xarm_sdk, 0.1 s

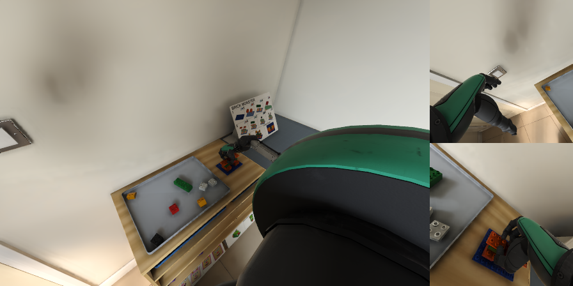R 446 -541 50, 1 1 -100, 100 -3 1, 8, tips 17 31 107, 18 62 108, 7 45 63, -10 42 56, -22 42 51. L 494 72 521, 1 1 -100, -100 0 -1, 96, tips 15 12 123, 21 -106 124, 4 -106 125, -13 -107 122, -28 -104 102. Base. Head -45 37. Camera 71 -61 645, 55 -57 -61, -71 -70 2
right.set_servo_cartesian([445.7, -541.0, 50.3, 179.6, -0.8, 88.1])
right.set_gripper_position(69)
right.move_thumb(17.2, 30.7, 106.7)
right.move_index(17.8, 62.2, 107.7)
right.move_middle(6.6, 44.9, 62.9)
right.move_ring(-10.4, 41.9, 56.0)
right.move_little(-21.9, 41.8, 51.2)
left.set_servo_cartesian([493.6, 72.0, 521.2, -179.5, 0.5, -90.0])
left.set_gripper_position(850)
left.move_thumb(15.1, 12.0, 123.1)
left.move_index(21.1, -105.7, 124.2)
left.move_middle(4.0, -106.2, 125.3)
left.move_ring(-12.5, -106.9, 121.5)
left.move_little(-28.1, -104.4, 102.2)
base.move(0.0, 0.0, 0.0)
head.move(-45.2, 36.8)

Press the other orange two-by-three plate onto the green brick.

right.set_servo_cartesian([444.2, -541.1, 44.9, 179.8, -0.9, 88.1])
right.set_gripper_position(0)
right.move_thumb(17.7, 38.7, 103.3)
right.move_index(18.8, 54.6, 104.2)
right.move_middle(6.6, 44.9, 62.8)
right.move_ring(-10.6, 42.1, 55.7)
right.move_little(-21.5, 41.8, 51.2)
left.set_servo_cartesian([494.2, 71.6, 521.0, -179.5, 0.6, -90.0])
base.move(0.1, 0.0, 0.0)
